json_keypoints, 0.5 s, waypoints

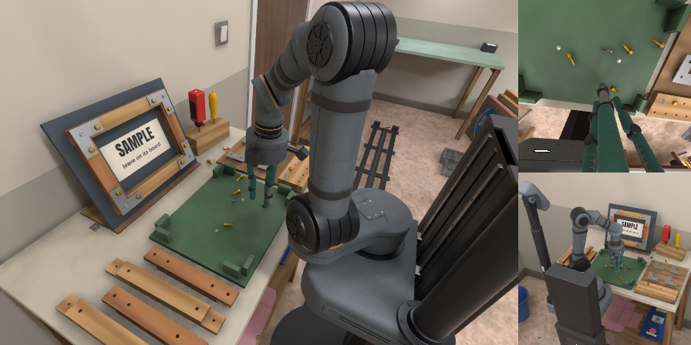R 338 -21 70, -1 0 -100, 82 -57 -1, 35. Base. Camera 124 487 582, 32 -72 -62, -89 -46 7
{"arm": {"points": [338.8, -21.8, 189.8, 315.4, -5.7, 70.0, 360.3, -37.0, 69.5]}, "base": [0.0, 0.0, 0.000]}

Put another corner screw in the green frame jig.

{"arm": {"points": [356.5, 6.9, 170.7, 331.2, 5.1, 50.7, 381.8, 8.9, 50.7]}, "base": [0.1, 0.0, 0.000]}
